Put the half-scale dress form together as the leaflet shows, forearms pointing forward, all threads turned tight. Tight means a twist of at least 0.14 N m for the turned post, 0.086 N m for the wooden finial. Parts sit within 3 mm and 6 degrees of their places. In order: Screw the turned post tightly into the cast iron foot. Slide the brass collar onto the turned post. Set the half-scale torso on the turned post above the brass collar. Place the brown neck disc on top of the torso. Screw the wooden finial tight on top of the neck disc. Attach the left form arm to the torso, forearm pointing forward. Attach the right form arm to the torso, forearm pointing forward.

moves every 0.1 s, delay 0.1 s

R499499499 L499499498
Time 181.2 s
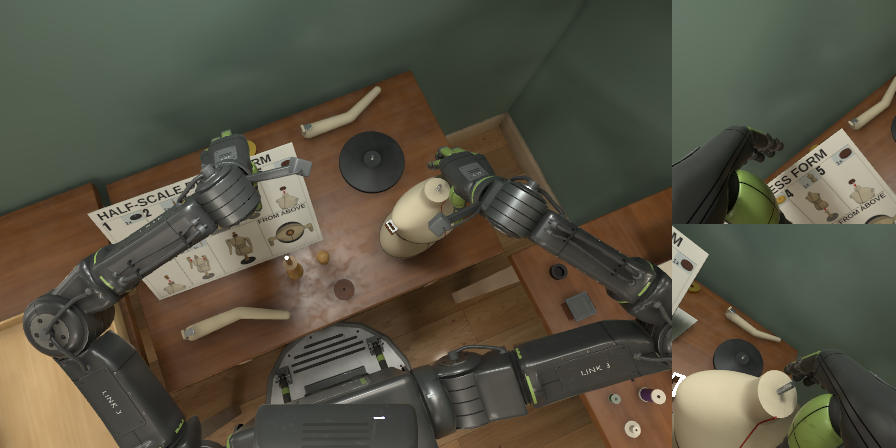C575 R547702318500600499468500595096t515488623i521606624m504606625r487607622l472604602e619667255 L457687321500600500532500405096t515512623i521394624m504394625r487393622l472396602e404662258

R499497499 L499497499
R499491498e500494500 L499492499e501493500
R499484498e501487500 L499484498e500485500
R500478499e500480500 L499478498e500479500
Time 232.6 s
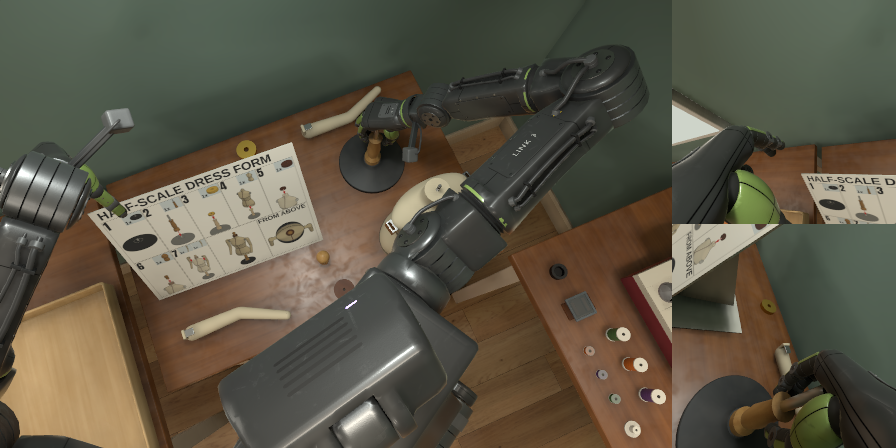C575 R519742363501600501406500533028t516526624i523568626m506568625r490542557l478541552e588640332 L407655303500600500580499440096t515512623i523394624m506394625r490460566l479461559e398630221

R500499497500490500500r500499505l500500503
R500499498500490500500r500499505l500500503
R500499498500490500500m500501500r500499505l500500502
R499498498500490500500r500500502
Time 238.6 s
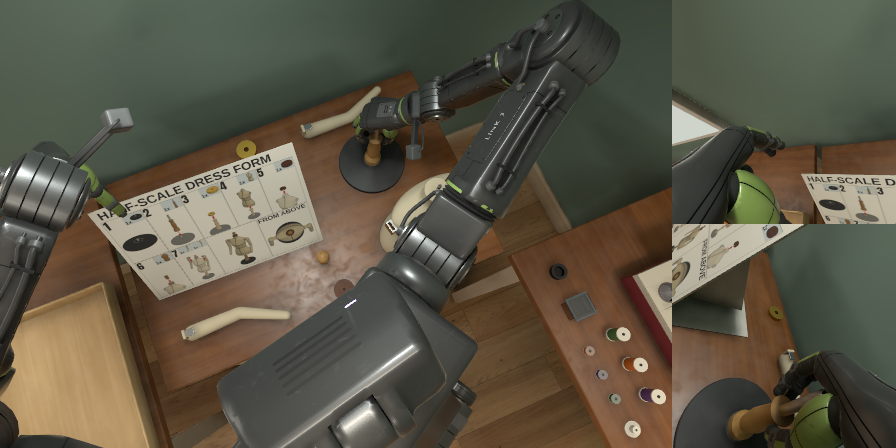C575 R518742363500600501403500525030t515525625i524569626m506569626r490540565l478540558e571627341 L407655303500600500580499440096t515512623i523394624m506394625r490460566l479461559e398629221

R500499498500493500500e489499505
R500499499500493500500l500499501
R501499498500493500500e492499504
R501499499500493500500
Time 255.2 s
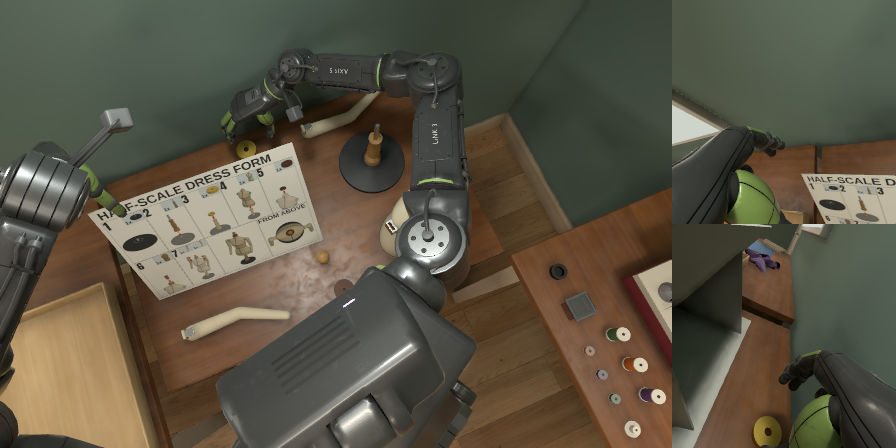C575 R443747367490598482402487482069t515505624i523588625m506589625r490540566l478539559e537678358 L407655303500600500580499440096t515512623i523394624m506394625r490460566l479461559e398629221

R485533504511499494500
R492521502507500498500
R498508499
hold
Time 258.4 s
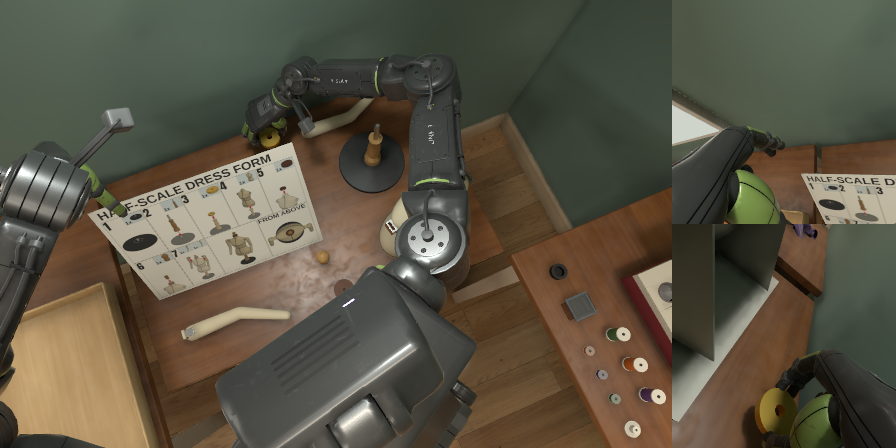C575 R456756373500600500405500468044t515518624i523576625m506577625r490541558l479540553e542677358 L408655303500600500580499440096t515512623i523394624m506394625r490460566l479461559e399629221

R550458497499492499500
R548456495499492500500
R547455493499492500500r499502499l500501500
R545453490499492499500
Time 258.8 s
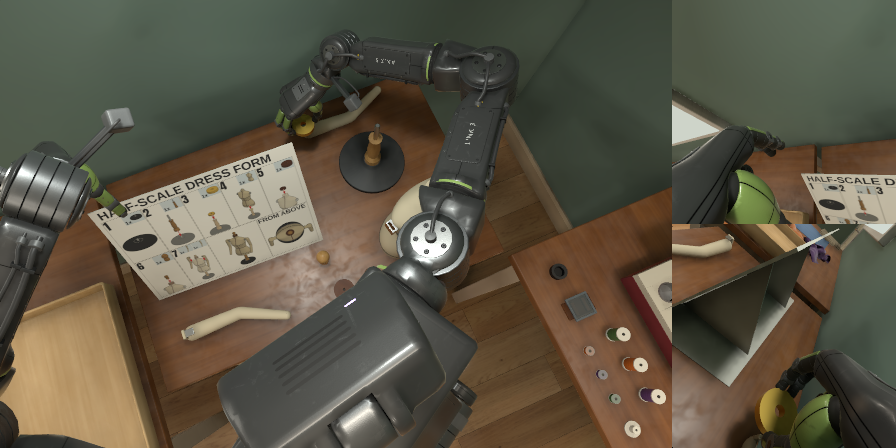C575 R478739372500600500410500457044t515518624i523576625m506577625r490542556l478541551e563668353 L407655303500600500580499440096t515512623i523394624m506394625r490460566l479461559e398629221

R543451489500493499500
R543454486499494500500
R544458484499495500500
R543472485499496499500
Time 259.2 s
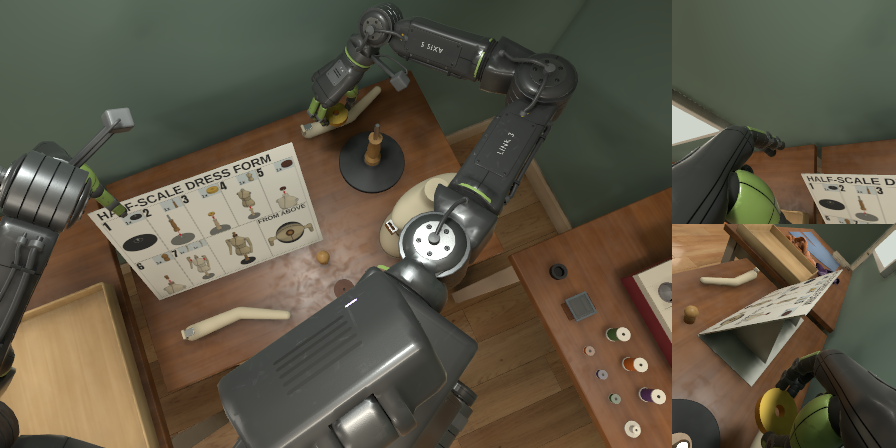C575 R498720368500600500415500448044t515518624i523576625m506577625r490543556l478542551e579661344 L407655303500600500580499440096t515512623i523394624m506394625r490460566l479461559e398629221

R539489487499497499500e524496478
R530504490e518500482
R521514494500500500500
R512513496
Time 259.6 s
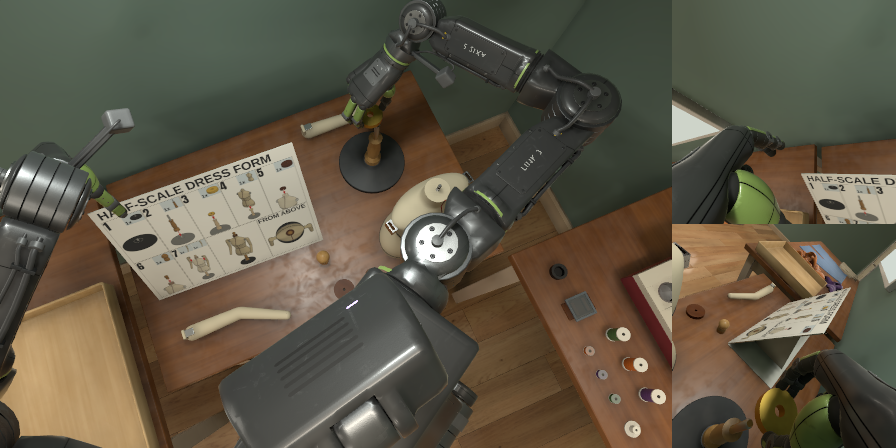C575 R514714364500600500417500444044t515518624i523576625m506577625r490543556l478542551e591659334 L408655303500600500580499440096t515512623i523394624m506394625r490460566l479461559e398630221

hold
hold
R500498499
hold
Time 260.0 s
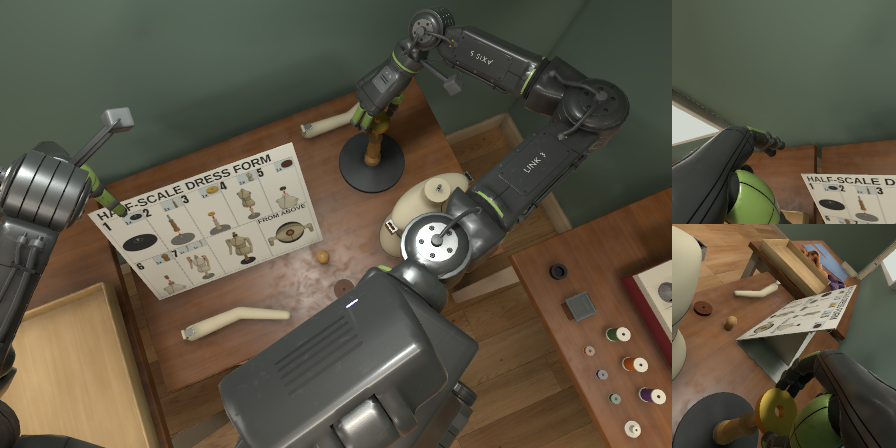C575 R517718363500600500417500445044t515518624i523576625m506577625r490543556l478542551e592659333 L407655303500600500580499440096t515512623i523394624m506394625r490460566l479461559e398630221

R501499499
R501500499
R500502499501500500500
R500503498502500500500
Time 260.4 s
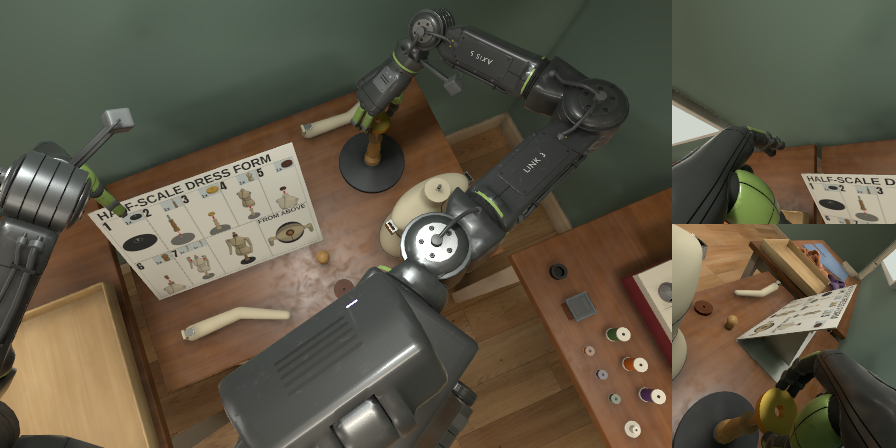C575 R518719363500600500417500445044t515518624i523576625m506577625r490543556l478542551e592659333 L407655303500600500580499440096t515512623i523394624m506394625r490460566l479461559e398630221

R501504498
R501504498
R500504499
R500505499
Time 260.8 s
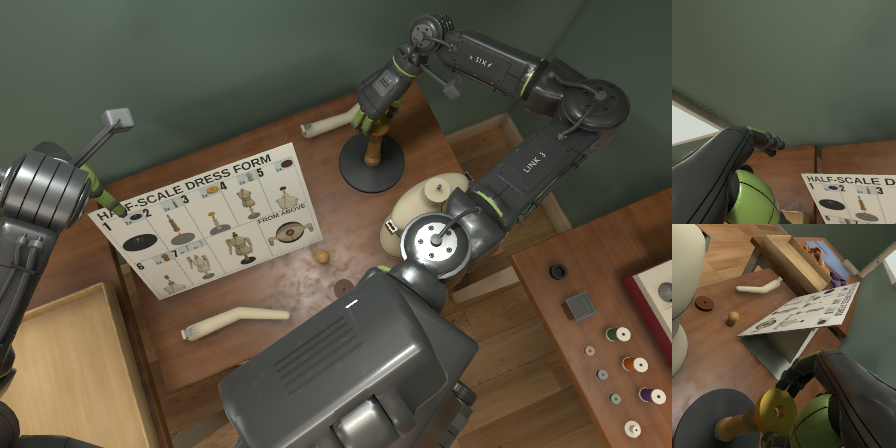C575 R518721363500600501417501445044t515518624i523576625m506577625r490543556l478542551e592658332 L407655303500600500580499440096t515512623i523394624m506394625r490460566l479461559e398629221

R500509499
R500514498501500500500
R500518498
R501519498
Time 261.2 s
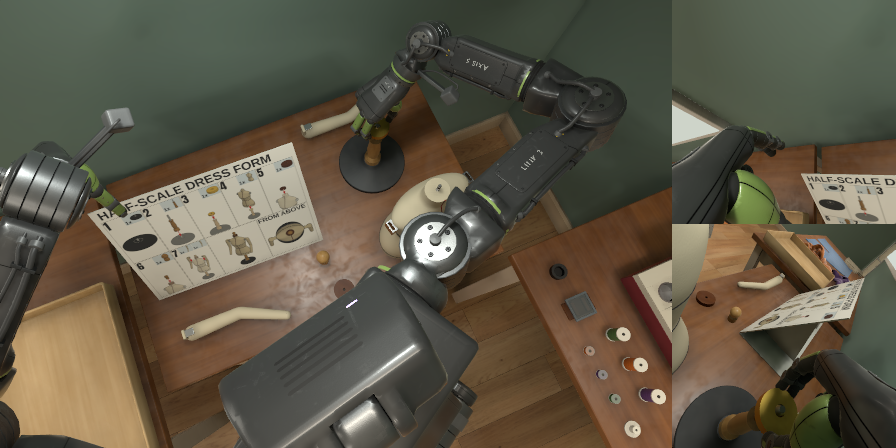C575 R518727363500600502417501445044t515518624i523576625m506577625r490543556l478542551e592658333 L407655303500600500580499440096t515512623i523394624m506394625r490460566l479461559e398630221

R501519499
R500517499
R500512498
R500507498
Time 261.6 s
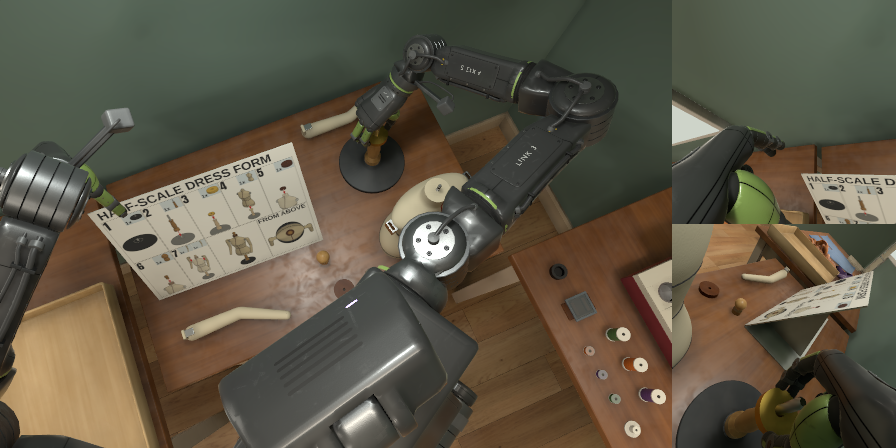C575 R518736363500600502417501445044t515518624i523576625m506577625r490543556l478542551e590659335 L407655303500600500580499440096t515512623i523394624m506394625r490460566l479461559e398630221

R500502499
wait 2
Rm500495499
Rt501505500i500498500m500498500
Rt500499500i500501500m500501500
R501497498 L500500496500501500500t500495501i500507501m500506500
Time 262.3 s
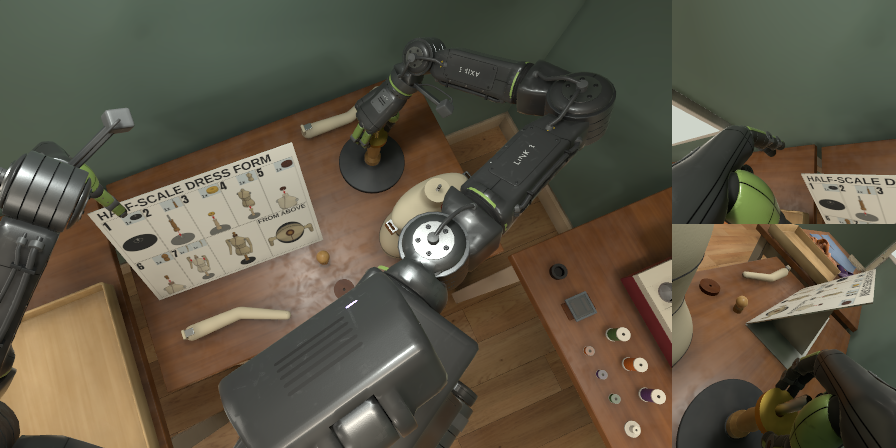C575 R518737363500600502417501445044t515517625i524576625m506577625r490543556l478542551e589659336 L407655303500600500580499440096t515512623i523394624m506394625r490460566l479461559e398629221

R501490498t500497500i500503500m500503500 L499507486500508500500t500488501i500515501m500512500
R500482498t500496500i500505500m500504500 L497515474500517500500t500487501i501514501m500512500
R499473497t500489500i500512500m500512500r500498504l501498503 L494523461501526500500t500488500i501509500m500512500
R498467495499499501500t500495500i500505500m500505500r500499503l500499503e506502494 L492528453501532500500t500492501i500503500m500504500
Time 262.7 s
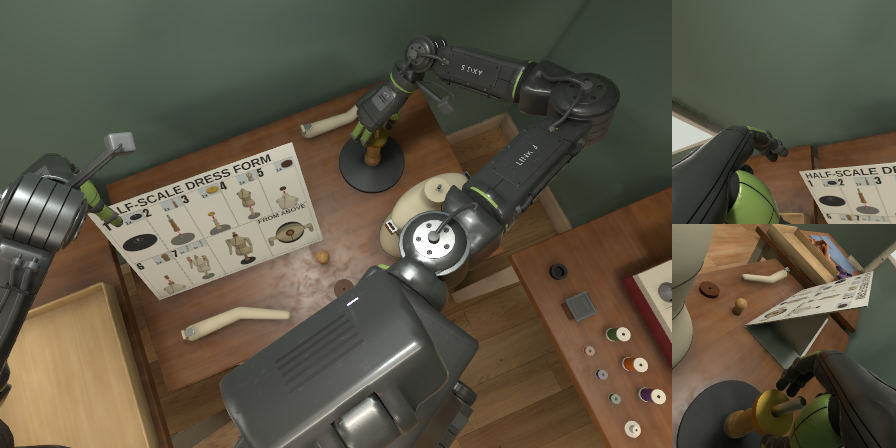C575 R518733363500600502417501445051t515514625i524579625m506580625r490543556l478542551e590658335 L407658298500600499571499430080t515501624i523408626m506405625r490460566l479461559e394633214

R493463491498497502500t500497500i500502500r500498506l501498505 L491532448500536500500t500496500i500502500m500504500
R486464486496495504500l500499503 L492534446499538499500t500491500i499504500m500504500r500500499
R477469478493491508500r500500504 L493535446500538499500t501481499i499509500m500509499r500500497l500500497
R468473472491488512500r500500502l500500502 L493535446500538500500t500496500i500502500m500503500r500499500l500501500
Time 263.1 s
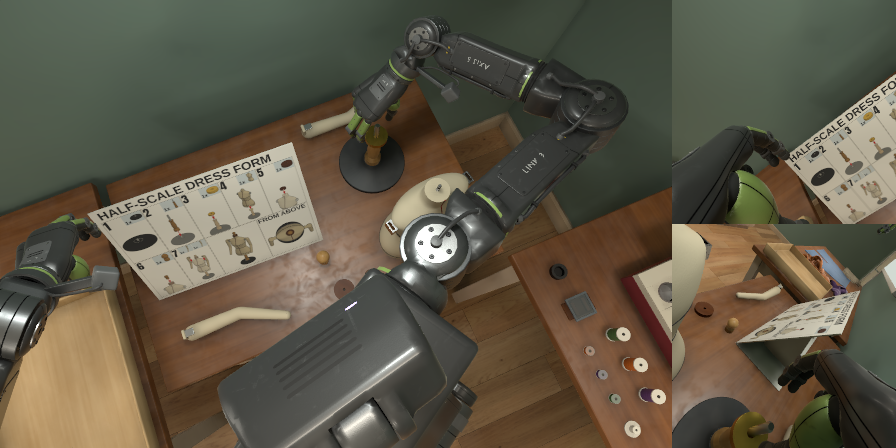C575 R515719359497600499419497441062t515508625i524585625m506586625r490541562l478540556e592659333 L404672277500600499527499404065t515492625i524413626m506412625r490460566l479461559e387651186

R461477467489488516500r500500502 L492535446500534500500t499508500i501496500m500498500r500500501l500500501
R457480464488489519500r500500502l501500502 L492535446500529500500t499512500
R454481464487492521500r500500502 L492535446500521500500i500497500r500500501e525510446
R453480466485496522500l501500501 L492535446499514500500
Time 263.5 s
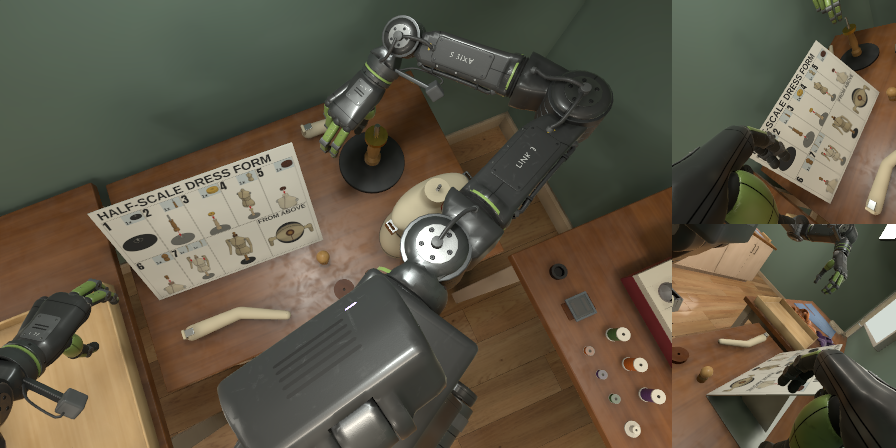C575 R498708345476595481434470431062t515508625i524585625m506585625r490541564l478539558e587660338 L401688253500600500477500403063t515492625i524413626m506413625r490460566l478461559e394663160

R452477471484501523500r500499501 L493534448499507500500
R451475476484505524500 L494532451
R451473484483510524500 L495526459500501500500
R451472492482514522500 L496519470
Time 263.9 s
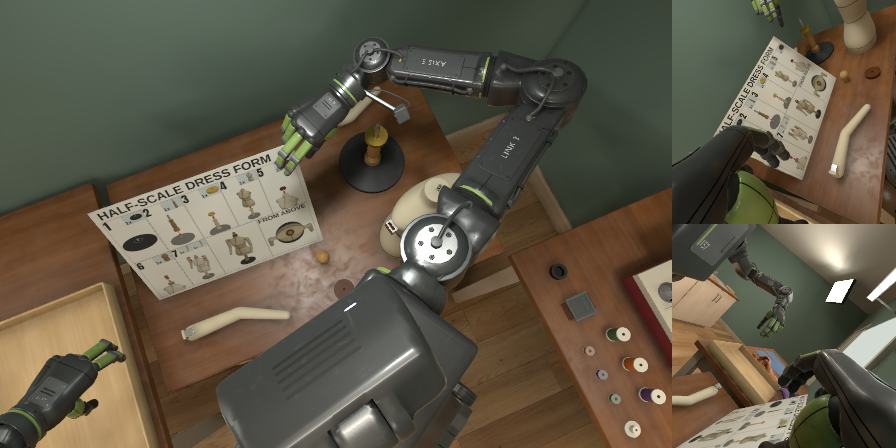C575 R476698331448575460451435442062t515508625i524585625m506585625r490540566l479539559e579662344 L399703231500600500465500406066t515494625i524412626m506413625r490460566l478461560e408663139

R452474501481519518500 L498510484
R452478509481522514500
R454484513481523507500
R456489513482522501500
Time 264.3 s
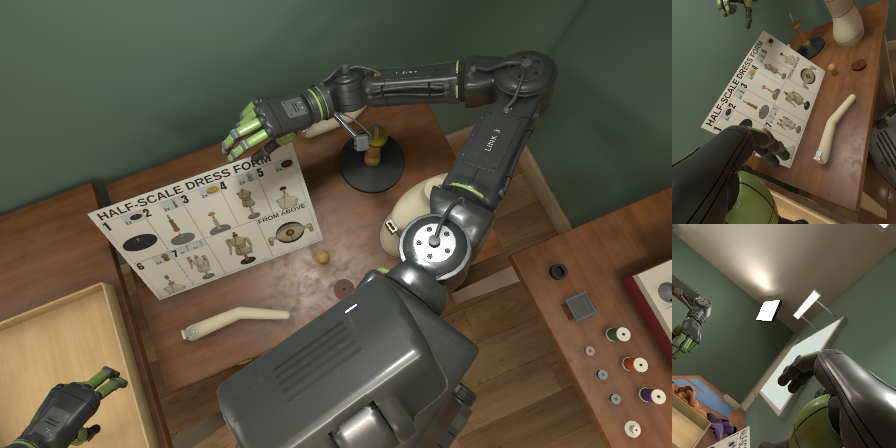C575 R453685330421546460461411475062t515508625i524585625m506585625r490540566l479539559e570665350 L398708223500600500464500407066t515494625i524412626m506413625r490460566l478461560e414661133

R460494507484517495500
R464498499486511490500
R471499490490505488500
R478499483494500488500e479503507
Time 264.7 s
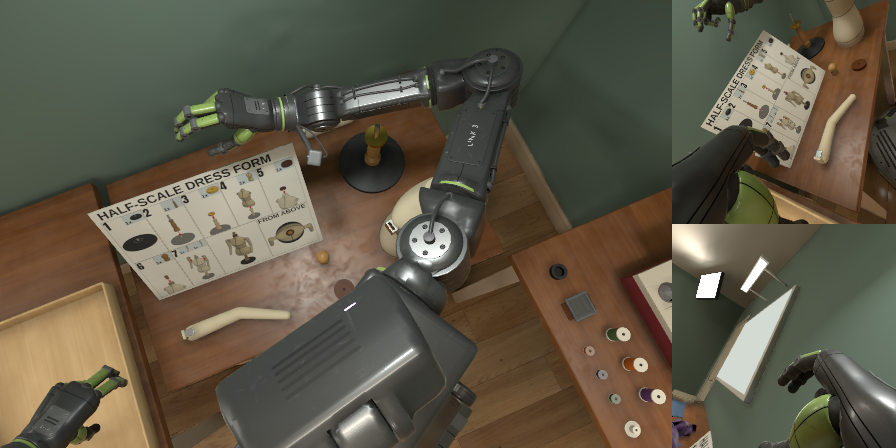C575 R435682333415543470452412508062t515508625i524585625m506585625r490540566l479539559e560670354 L398708223500600500464500407066t515494625i524412626m506413625r490460566l478461560e414661133

R482499480496497488500e478498507 L501499499
R485497473499493488500e478490508
R489495465502488487500
R493493458504485485500
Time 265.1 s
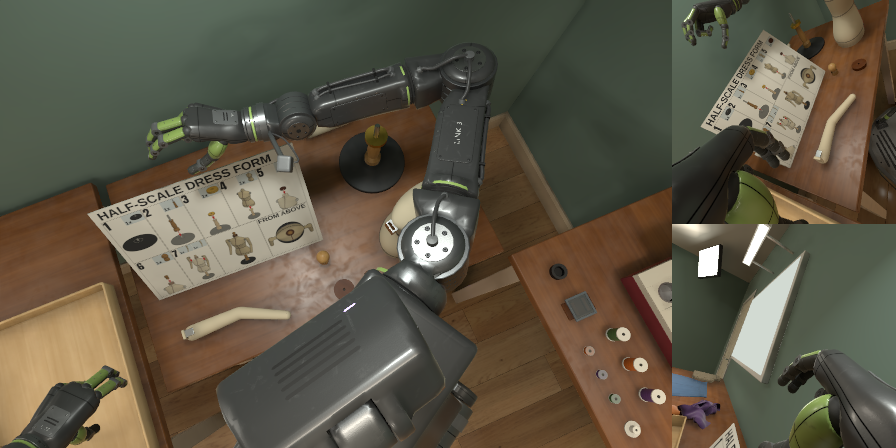C575 R426683323426557463436424510062t515508625i524585625m506585625r490540566l479539559e550669357 L398708223500600500464500407066t515494625i524412626m506413625r490460566l478461560e414661133

R499490450509480483500e469461505 Le500499500
R507489445515475482500e467467502
R518489446521472482500
R526490454525473483500
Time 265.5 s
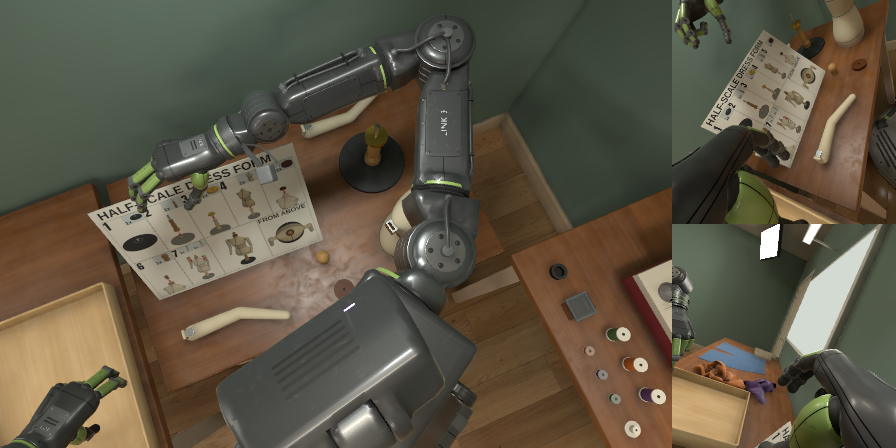C575 R427681302456578455421443478062t515508625i524585625m506585625r490540566l479539559e536654359 L397708223500600500464500407066t515494625i524412626m506413625r490460566l478461560e414661133

R532494465528474483500
R534499477529478484500e475463490
R530502489525483487500
R523503496519489490500
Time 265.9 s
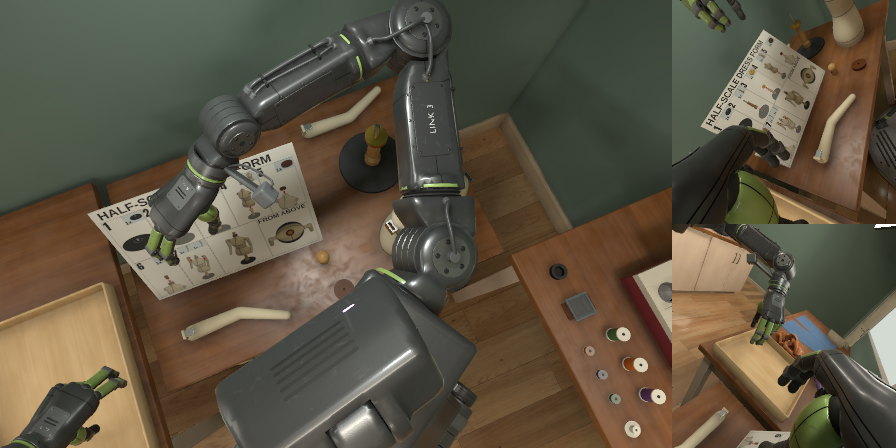C575 R441680288491598482429481432062t515508625i524585625m506585625r490540566l479539559e524640356 L397708223500600500464500407066t515494625i524412626m506413625r490460566l478461560e414661133

R513502500510494495500
hold
R502499501
hold
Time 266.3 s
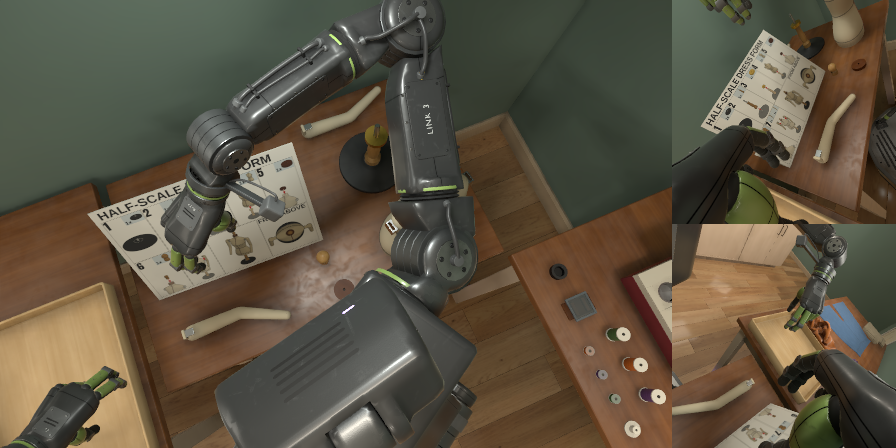C575 R448681288500600500436500423062t515508625i524585625m506585625r490540566l479539559e521634354 L397709223500600500464500407066t515494625i524412626m506413625r490460566l478461560e414661133

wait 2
R502499500 L502498500
hold
L502498500
hold
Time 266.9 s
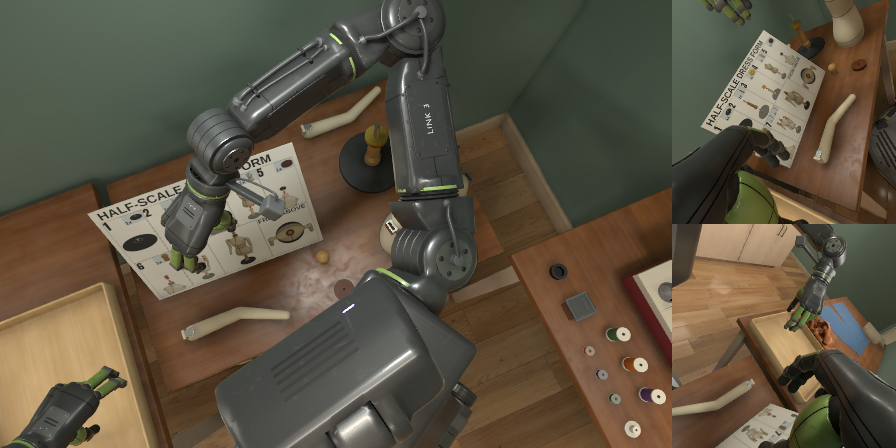C575 R448681288500600500436500423062t515508625i524585625m506585625r490540566l479539559e521634354 L398708223500600500464500407066t515494625i524412626m506413625r490460566l478461560e414661133

hold
B500500499
B500499495
B500498486
B500498476
B500497467
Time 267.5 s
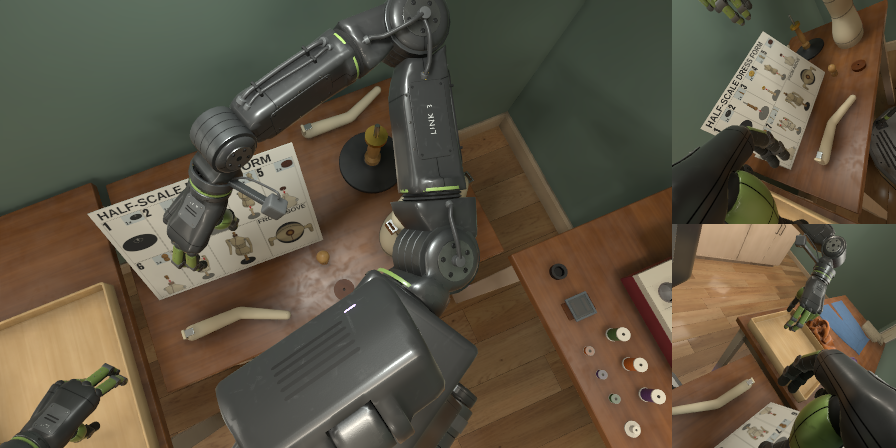C575 R449681289500600500434500424062t515508625i524585625m506585625r490540566l479539559e524634354 L398708225500600500463500407066t515494625i524412626m506413625r490460566l478461560e413661135

B500495459
L502499500 B500494451
B500494443
B500493437
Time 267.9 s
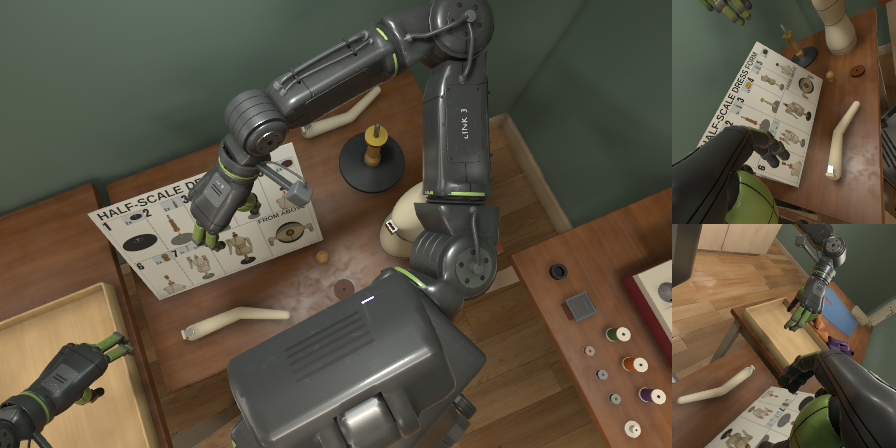C575 R458681297500600500426500433062t515508625i524585625m506585625r490540566l479539559e540634353 L399708240500600500452500413066t515494625i524412626m506413625r490460566l478461560e403661149

B499492431
B499491427
B500491424
B500491421
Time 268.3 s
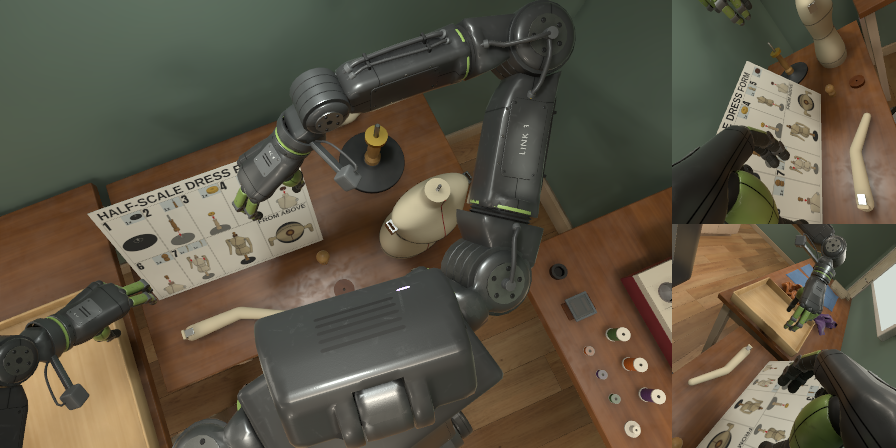C575 R475681308500600499414500450062t515508625i524585625m506585625r490540566l479539559e566634346 L405708264500600500435500424066t515494625i524412626m506413625r490460566l478461560e391661174

B499491420
B499491420
B500491420
B500492423
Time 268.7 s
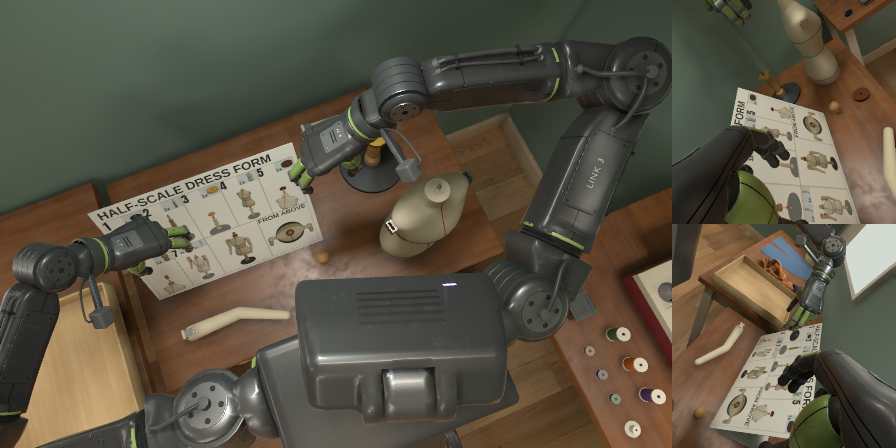C575 R497681317500600499404500472062t515508625i524585625m506585625r490540566l479539559e595634331 L419708291500600500418500442066t515494625i524412626m506413625r490460566l478461560e383661207

B500492425
B499492430
B499492435
B500493442
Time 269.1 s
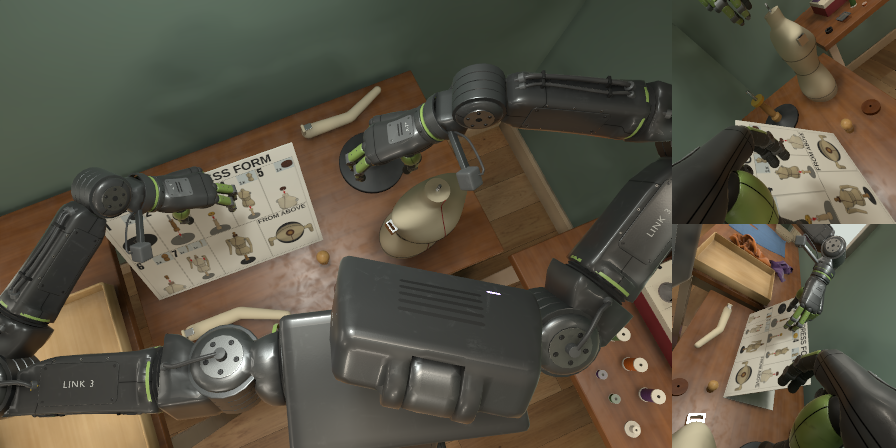C575 R519681320500600499400500495062t515508625i524585625m506585625r490540566l479539559e618634311 L438708312500600500407500463066t515494625i524412626m506413625r490460566l478461560e383661239

B500494448
B500495456
B500496463
B500497472
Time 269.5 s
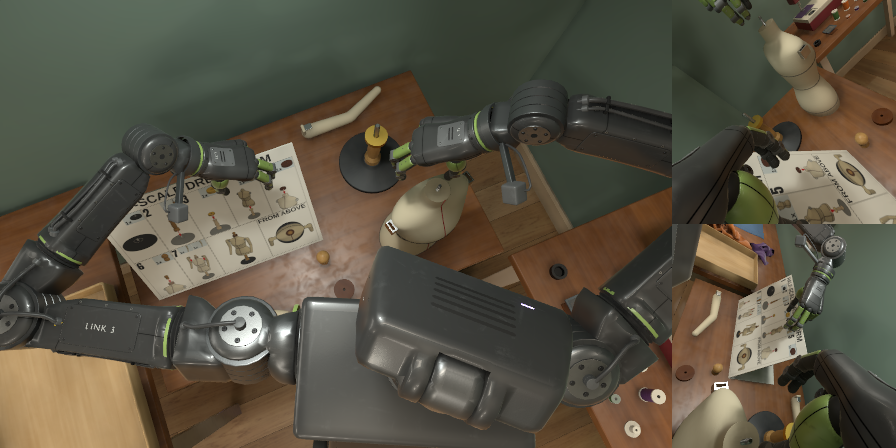C575 R536681318500600499401500511062t515508625i524585625m506585625r490540566l479539559e631634294 L454708324500600500402500478066t515494625i524412626m506413625r490460566l478461560e388661260

B500498482
B500499492
hold
hold
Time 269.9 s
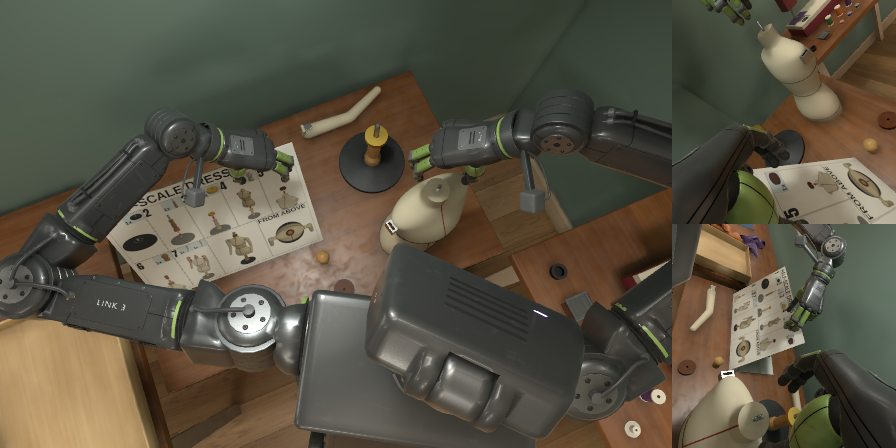C575 R541681317500600500401500517062t515508625i524585625m506585625r490540566l479539559e636634287 L460708328500600500401500484066t515494625i524412626m506413625r490460566l478461560e391661268

R500505498 L512504501
R501512496 L525510503
R502520496 L536519500500502500500
R502525497 L542527495500505500500
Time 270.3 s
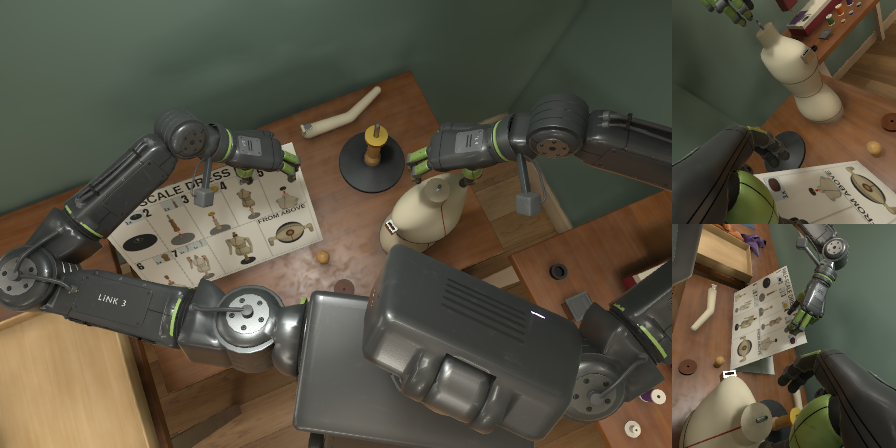C575 R541683316500600499401500517062t515508625i524585625m506585625r490540566l479539559e636635288 L464711328500600500401500484066t515494625i524412626m506413625r490460566l478461560e391663273

R501526497500500499500 L544535488500511500500
R501523498t500504500i500495500m500495500e499505504 L541541482501518500500
R500517498 L536545477501525500500
R500511499t500504500i500495500m500495500 L532546473500529499500
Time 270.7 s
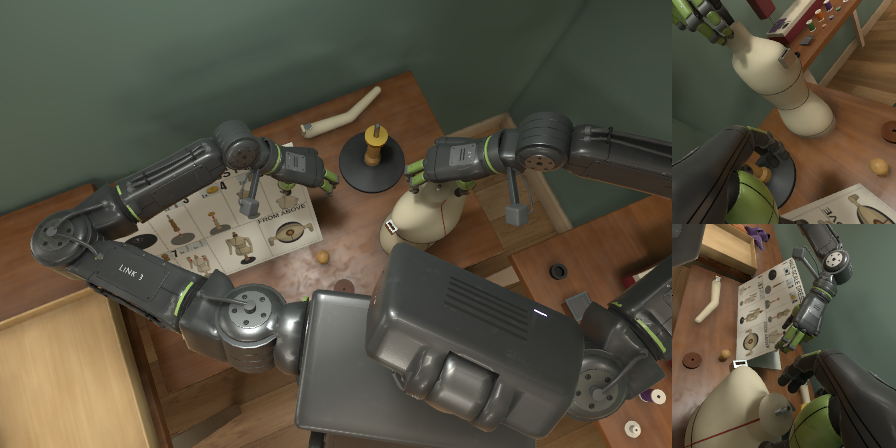C575 R541694316501600499401501517060t515509625i524584625m506584625r490540566l479539559e636639289 L482726325499600500400499500066t515494625i524412626m506413625r490460566l478461560e397672287

Rt500504500i500495500m500495500 L527544467500531499500
R501501499i500495500m500495500 L523543461500533500500e524527523
R501499498t500504500i500495500m500495500 L519539455501533500500
Rt500504500i500495500m500495500 L514534451500533500500
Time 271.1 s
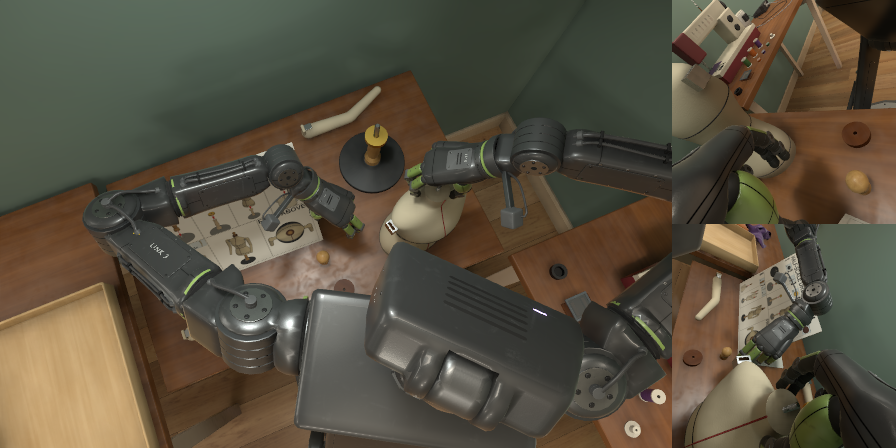C575 R541697316501600499401501517048t515514625i524577625m506577625r490540566l479539559e636640290 L495746311500600499411500546066t515494625i524412626m506413625r490460566l478461560e408685299

Rt500504500i500495500m500495500 L510528448500532500500
Rt500499500i500501500m500498500 L505522449500529500500
Rt500511498i499496499m500496498r500500499 L502516456500524500500
Rt501522496i499490498m500491497r500500497l500500497 L500510466500518500500
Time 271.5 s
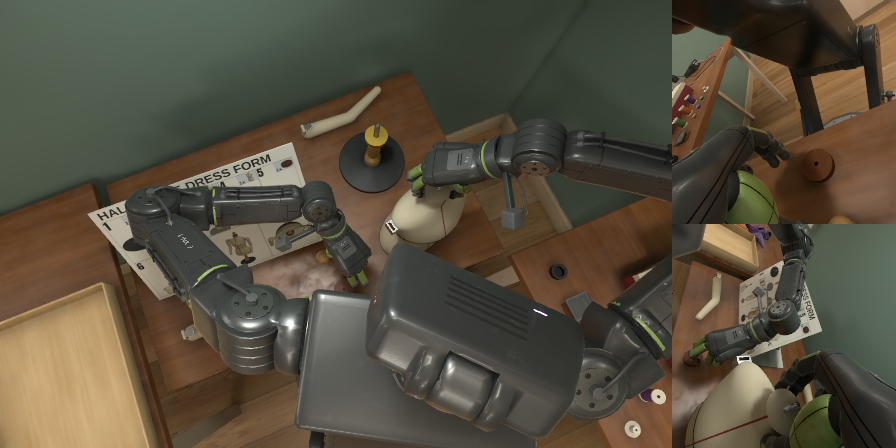C575 R541697316501600499401501517044t515515625i524574626m506573626r490540566l479539559e636640290 L500759290499600500442500582066t515494625i524412626m506413625r490460566l478461560e417696304

Rt502530493i499485497m500487496 L499504481500509500500
Rm500487496r500500497l501500497
Rt503529492i498484496m499485495r500500497l501501498 L499500499500500500500
Rl501501498
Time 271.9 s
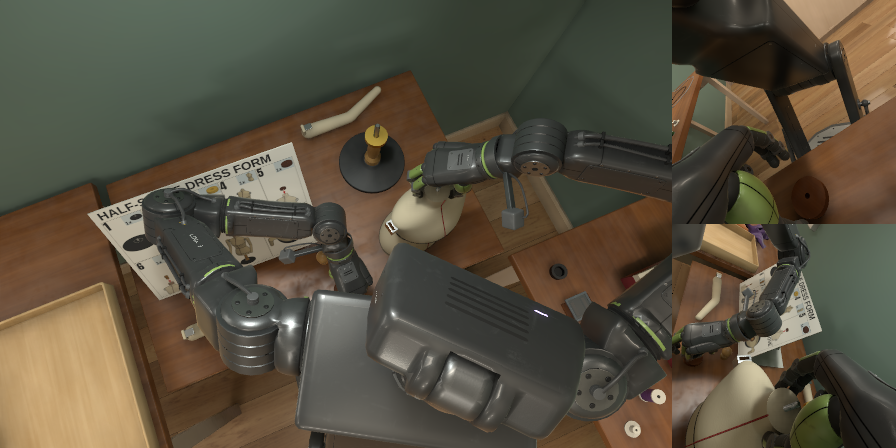C575 R542697316501600499401501517041t515518624i524574625m506573625r490540563l479539556e636640290 L500762281500600500457500590066t515494625i524412626m506413625r490460566l478461560e421700305

Rr500500497l500500498
Rl500500498
Rr500501497l500500498
R500498499
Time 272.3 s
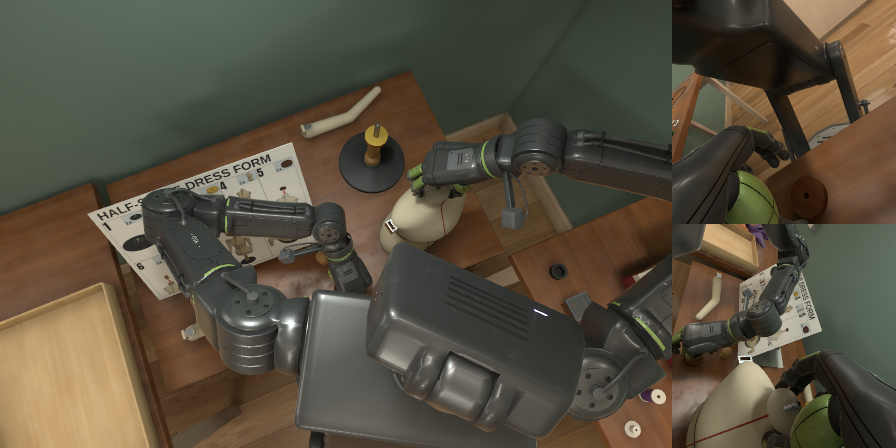C575 R541697316501600499401501517040t515518624i523574625m505573625r490540560l479540554e636640290 L500763281500600500457500590066t515494625i524412626m506413625r490460566l478461560e421700305

R500497499r500501498l500501498
R499495499
R499491499
R499486501r500501499
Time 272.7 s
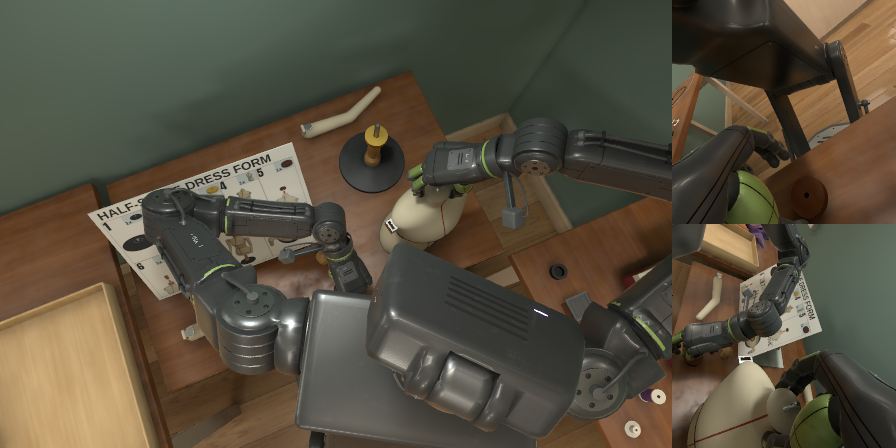C575 R542697316501600499401501517040t515518624i523574625m505572625r490541557l478541551e636640290 L500763281500600500457500590066t515494625i524412626m506413625r490460566l478461560e421700305

R498482502501501500500 L500499499
R497475503
R496471505500502500500t502529492r499501499l500501500
R495467507500502501500e493485500
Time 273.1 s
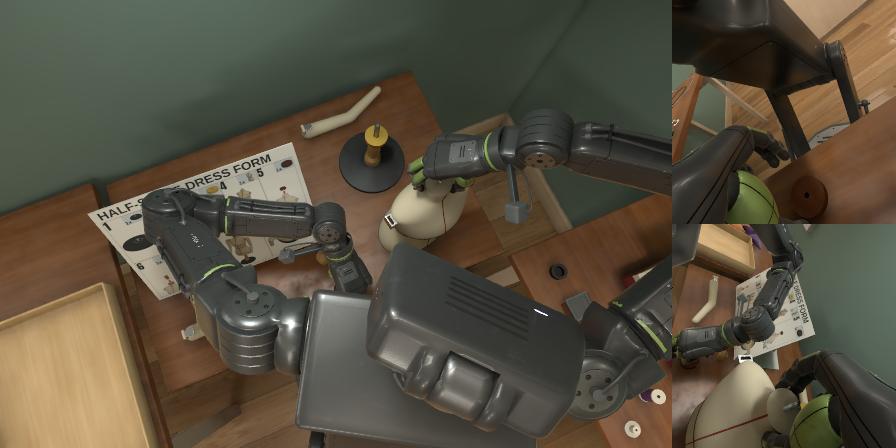C575 R541690317501600500402501517040t516518624i523574625m505572625r490542556l478541551e635637289 L500762281500600500457500590066t515494625i524412626m506413625r490460566l478461560e421700305

R494465510500502501500
R492462513500503500500
R490461516500503500500
R488459519501503500500
